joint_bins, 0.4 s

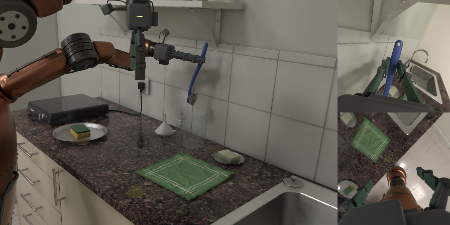R joints 152 40 -133 51 -26 104 -155, 584 -80 396, 0 0 -100, 0 -100 0, 138. L joints 130 16 134 81 139 82 -102, 873 338 377, 87 -47 -13, -47 -88 3, 25. Torso joints 298. Camera 501 -980 566, 18 94 -29, 98 -18 4

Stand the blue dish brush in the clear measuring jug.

128 128 128 127 128 128 128 255 124 131 129 119 130 127 127 0 128
